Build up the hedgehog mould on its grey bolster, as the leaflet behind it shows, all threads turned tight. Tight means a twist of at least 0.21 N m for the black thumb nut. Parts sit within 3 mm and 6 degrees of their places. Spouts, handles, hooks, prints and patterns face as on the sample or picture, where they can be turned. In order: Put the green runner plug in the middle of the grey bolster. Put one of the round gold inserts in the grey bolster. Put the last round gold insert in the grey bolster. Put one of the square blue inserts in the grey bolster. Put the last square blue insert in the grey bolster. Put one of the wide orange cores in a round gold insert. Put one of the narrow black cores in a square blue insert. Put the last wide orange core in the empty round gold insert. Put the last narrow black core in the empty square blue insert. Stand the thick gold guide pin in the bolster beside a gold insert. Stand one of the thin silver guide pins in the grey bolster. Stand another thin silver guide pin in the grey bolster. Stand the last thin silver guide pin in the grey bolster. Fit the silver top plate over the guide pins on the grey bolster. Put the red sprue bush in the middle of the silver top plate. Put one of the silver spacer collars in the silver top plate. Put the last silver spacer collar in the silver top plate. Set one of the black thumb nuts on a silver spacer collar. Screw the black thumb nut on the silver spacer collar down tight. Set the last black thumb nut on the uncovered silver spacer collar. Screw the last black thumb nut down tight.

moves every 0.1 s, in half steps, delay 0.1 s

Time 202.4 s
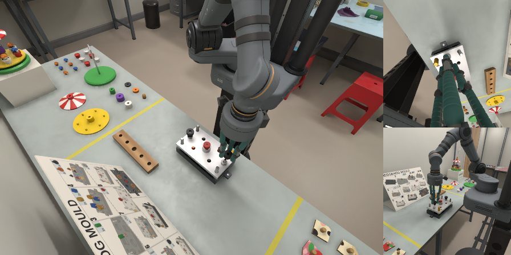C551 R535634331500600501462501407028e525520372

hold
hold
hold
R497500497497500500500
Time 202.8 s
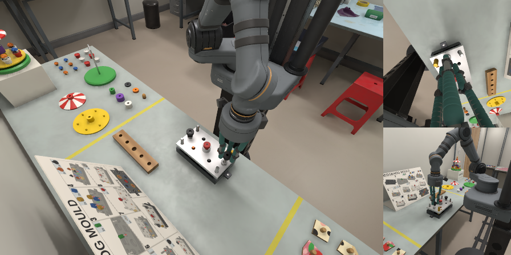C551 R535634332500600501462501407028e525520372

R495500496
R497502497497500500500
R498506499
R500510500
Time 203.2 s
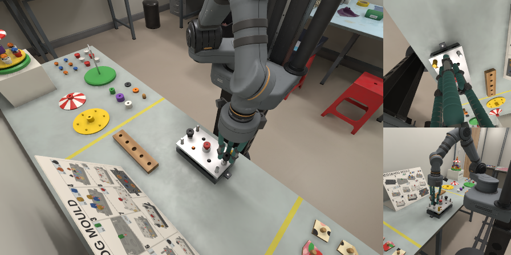C551 R535635331500600499462499407028e524520372

R500510500
R500508500
R500508500
R500510500
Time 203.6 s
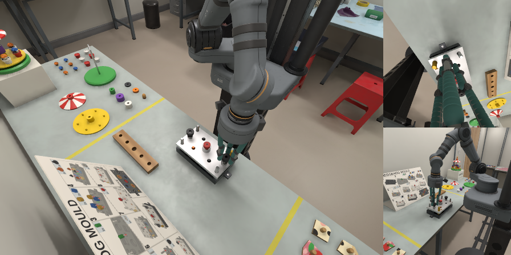C551 R535637331500600499462499407028e525521371

R500510500
hold
hold
R500500500
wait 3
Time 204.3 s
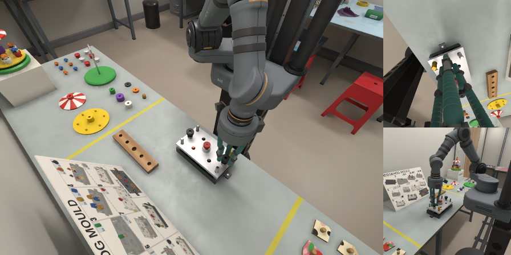C551 R534638331500600499462499407028e525521371

R500500500500526500504
R500500500500558500500
R500502500500584500500
R500502500498598499500
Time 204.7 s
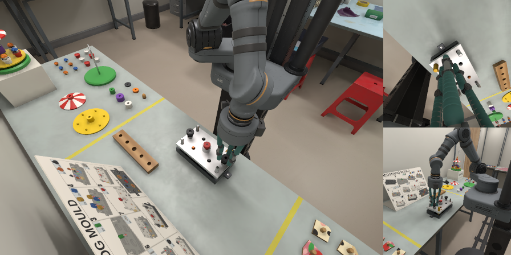C551 R535638331499600500431499428028e525522371

R500502500498606499500
R500502500498608499500
R500502500498610499500e501510508
R500502500498610499500
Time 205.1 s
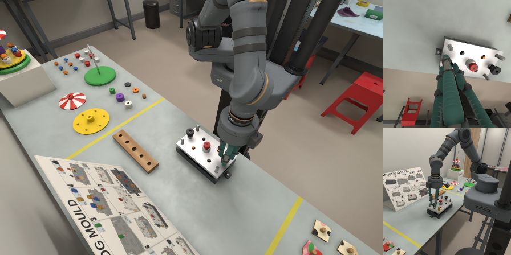C551 R535638331499600500400499500028e525523372

R500502500498610499500
R500502500498610499500
R500502500498610499500
R500502500498610499500e501512514
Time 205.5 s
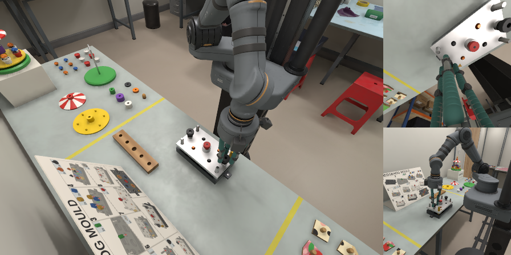C551 R535638331499600500433500574028e525524373

R500502500498608499500
R500502500498610499500
R500502500498610499500
R500502500498610499500
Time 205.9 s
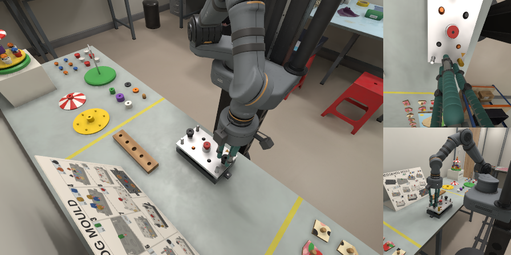C551 R535638331499600500498500600028e525526375

R500502500498610499500
R500502500498610499500
R500502500498608499500e504514514
R500502500498606499500
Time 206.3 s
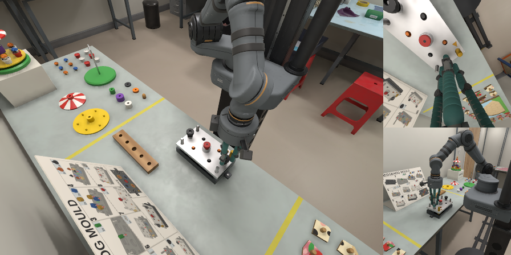C551 R535638331500600500578500562028e526528377

R500502500498592499500
R500502500498568499510
R500502500500518500506
R500502500500470500500
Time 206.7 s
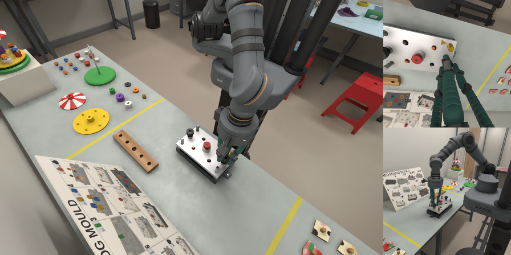C551 R535639331499600500598501521034e527530378

R498500499500430500500
R500498500500406500500
R501498498499396502500
R500500500499394502500
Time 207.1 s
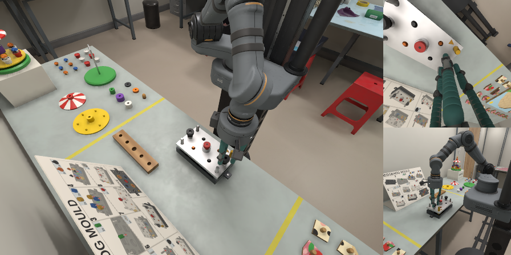C551 R535639331500600499567501574034e526528377

R500500500502394501500
R500500500502396501500
R500502500502396501500e500496497
R500500500502396501500
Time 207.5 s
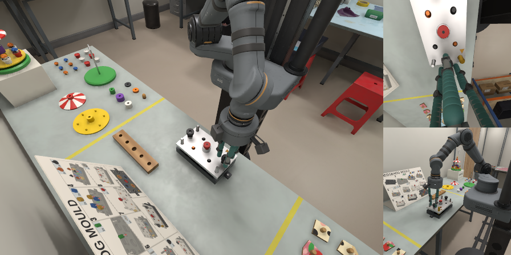C551 R535639331499600499494501600034e526526375

R500498500500396500500
R500500500500394500500
R500502500502394501500
R500500500502396501500
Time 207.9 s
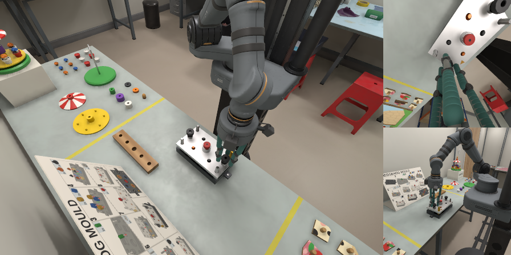C551 R535639331499600499425500566034e525524373

R501500498500394500500
R500500500500394500500
R499500502502396501500e500498497
R500500500502396501500
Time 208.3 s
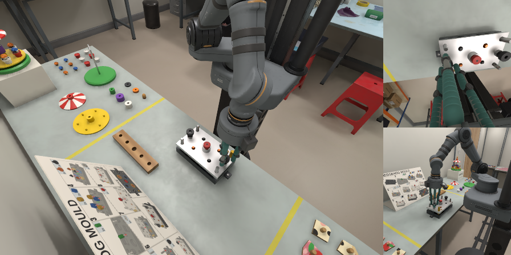C551 R534639331500600499400500493034e525523372

R500500500502394501500
R500500500499394502500
R500500500500396500500
R500500500502396501500
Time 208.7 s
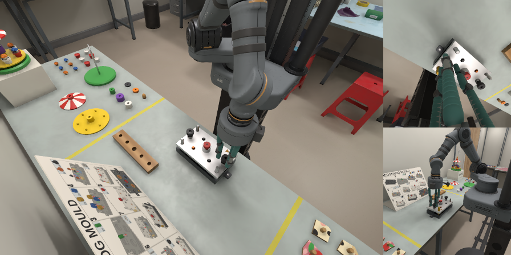C551 R535639331500600499435499424034e525521371

R500500500500396503500
R500500500500394503500
R500500500502394501500e501502496
R500500500502396501500
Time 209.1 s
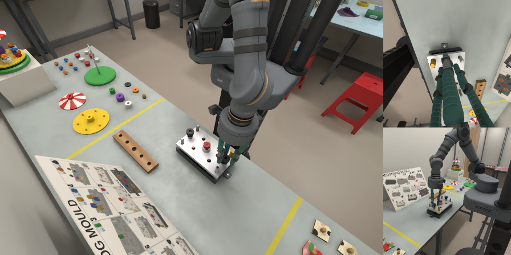C551 R535639331499600499509499400034e525521370

R500500500500396500500
R500500500500394500500
R500500500502396501500
R500500500500400503488
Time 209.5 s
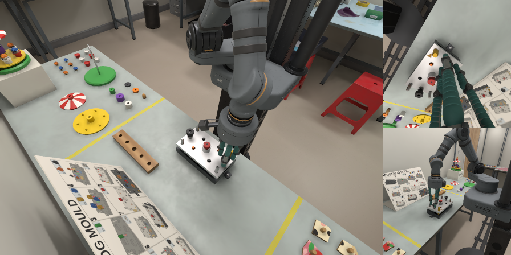C551 R535639331500600500576500435034e525520368

R500500500499418502500
R500500500500442500500
R500500500500468500500
hold
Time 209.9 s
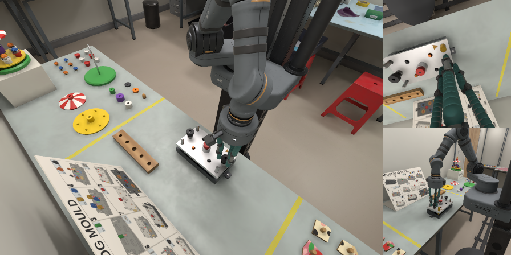C551 R534639331500600499597500476029e525519368

R500500500500500500492
hold
R500500500500504500500
R500500500500526500504
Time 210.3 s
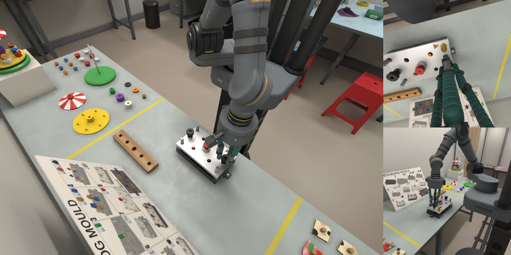C551 R534639331500600499597500476028e525519368

R500500500500554500500
R500500500500582500500e500506506
R500500500500600500500
R500500500498606499500
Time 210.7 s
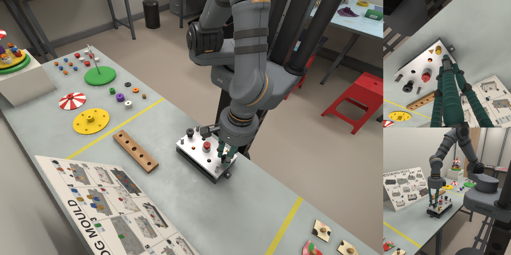C551 R535639331499600499569500428028e525520369

R500500500500608497500
R500500500498608499500
R500500500498608499500e499510510
R500500500498608499500
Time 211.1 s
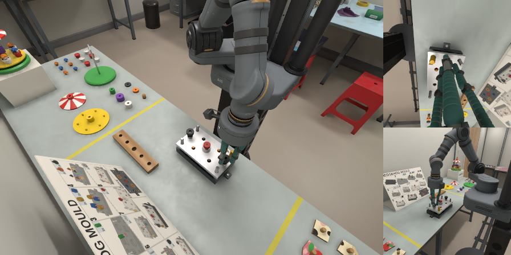C551 R535639331499600500495500400028e525521370

R500500500498608499500
R500500500498608499500
R500500500498608499500
R500500500497608497500
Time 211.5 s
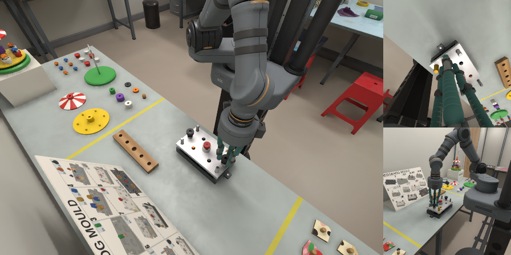C551 R535639331499600500424499435028e525522370

R500500500497608497500
R500500500498608499500
R500500500498608499500e500508513
R500500500498608499500
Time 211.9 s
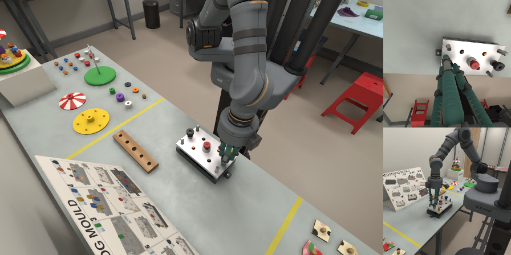C551 R535639331499600500401499510028e525523372

R500500500498608499500
R500500500498608499500
R500500500498608499500
R500500500498608499500
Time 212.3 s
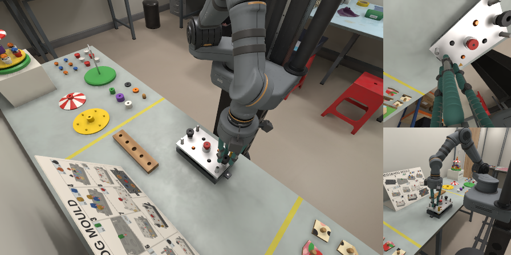C551 R535639331499600500439499579028e525525373

R500500500497608500500e504512517
R500500500497608500500
R500500500498608499500
R500500500498608499500
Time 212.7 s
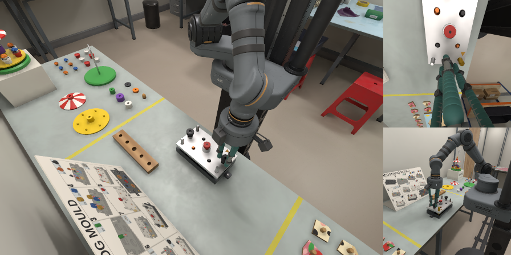C551 R535639331499600500515500599028e526527375

R500500500498608499500
R500500500498608499500
R500500500498604499500
R500500500498590499500
